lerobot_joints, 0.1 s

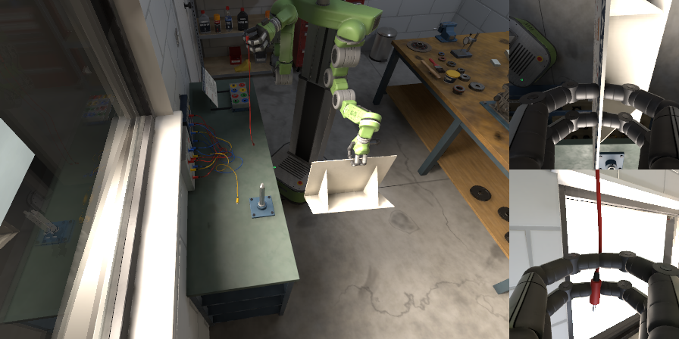R joints -43 14 72 100 70 139 31, 474 -102 646, 95 -20 -25, 20 98 0, 0, tips 18 1 128, 18 11 128, -18 12 129, -18 -9 128. L joints 46 -19 91 44 114 154 -66, 365 493 211, 0 1 -100, 70 72 1, 0, tips 18 13 129, 18 -2 128, -18 -2 129, -18 13 129. Torso joints 735. Base. Camera 1354 697 1250, -48 -41 -78, -65 76 -1
{"right_j1.pos": -42.9, "right_j2.pos": 14.2, "right_j3.pos": 72.3, "right_j4.pos": 100.4, "right_j5.pos": 70.2, "right_j6.pos": 139.3, "right_j7.pos": 30.5, "right_grip.pos": 0, "right_thumb_x.pos": 18.1, "right_thumb_y.pos": 1.1, "right_thumb_z.pos": 128.0, "right_index_x.pos": 18.4, "right_index_y.pos": 10.5, "right_index_z.pos": 127.9, "right_middle_x.pos": -18.4, "right_middle_y.pos": 11.6, "right_middle_z.pos": 128.9, "right_ring_x.pos": -18.4, "right_ring_y.pos": -9.4, "right_ring_z.pos": 127.6, "left_j1.pos": 46.0, "left_j2.pos": -19.2, "left_j3.pos": 91.1, "left_j4.pos": 43.8, "left_j5.pos": 114.4, "left_j6.pos": 154.4, "left_j7.pos": -65.9, "left_grip.pos": 0, "left_thumb_x.pos": 18.4, "left_thumb_y.pos": 12.6, "left_thumb_z.pos": 129.2, "left_index_x.pos": 18.4, "left_index_y.pos": -1.7, "left_index_z.pos": 128.4, "left_middle_x.pos": -18.4, "left_middle_y.pos": -1.8, "left_middle_z.pos": 128.6, "left_ring_x.pos": -18.4, "left_ring_y.pos": 12.8, "left_ring_z.pos": 129.4, "t1.pos": 734.8, "forward.pos": 0.0, "left.pos": 0.0, "turn_left.pos": 0.0}

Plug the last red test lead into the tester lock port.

{"right_j1.pos": -42.1, "right_j2.pos": 10.6, "right_j3.pos": 70.9, "right_j4.pos": 103.4, "right_j5.pos": 69.8, "right_j6.pos": 140.2, "right_j7.pos": 31.6, "right_grip.pos": 0, "right_thumb_x.pos": 18.8, "right_thumb_y.pos": 17.5, "right_thumb_z.pos": 112.6, "right_index_x.pos": 18.4, "right_index_y.pos": -16.9, "right_index_z.pos": 107.1, "right_middle_x.pos": -18.4, "right_middle_y.pos": -19.1, "right_middle_z.pos": 105.0, "right_ring_x.pos": -18.4, "right_ring_y.pos": 18.8, "right_ring_z.pos": 104.7, "left_j1.pos": 46.0, "left_j2.pos": -19.4, "left_j3.pos": 91.2, "left_j4.pos": 44.1, "left_j5.pos": 114.4, "left_j6.pos": 154.3, "left_j7.pos": -65.8, "left_grip.pos": 0, "left_thumb_x.pos": 18.4, "left_thumb_y.pos": 1.7, "left_thumb_z.pos": 122.2, "left_index_x.pos": 18.4, "left_index_y.pos": 14.4, "left_index_z.pos": 114.6, "left_middle_x.pos": -18.4, "left_middle_y.pos": 14.2, "left_middle_z.pos": 115.5, "left_ring_x.pos": -18.4, "left_ring_y.pos": -5.1, "left_ring_z.pos": 116.5, "t1.pos": 734.9, "forward.pos": -0.1, "left.pos": -0.1, "turn_left.pos": 0.0}
